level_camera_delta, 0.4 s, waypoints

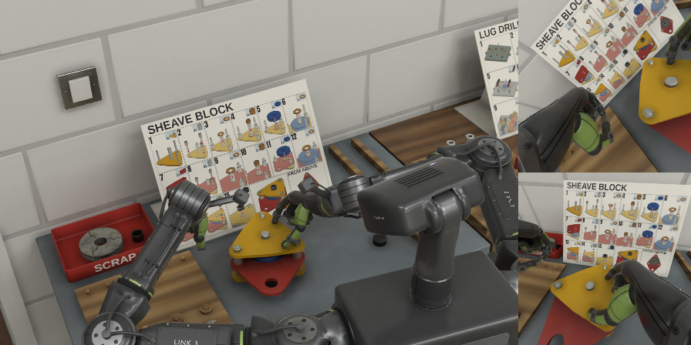R -1 1083 1235, -54 82 -15, -31 -3 95, 44, tips 21 7 124, 15 88 123, 7 44 74, -10 40 66, -22 39 60. L -179 1072 1199, 0 100 0, 21 0 -98, 5, tips 18 -32 106, 18 -60 108, 7 -45 63, -10 -42 56, -22 -42 51. Base. Camera 1178, -3 60 80, 100 5 0

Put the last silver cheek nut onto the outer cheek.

R501520496497500496505t493494500i495497501m500500500r500500500l500500500 L572501564500526500495t500495497i501507497m500500500r500500500l500500500 B500500500
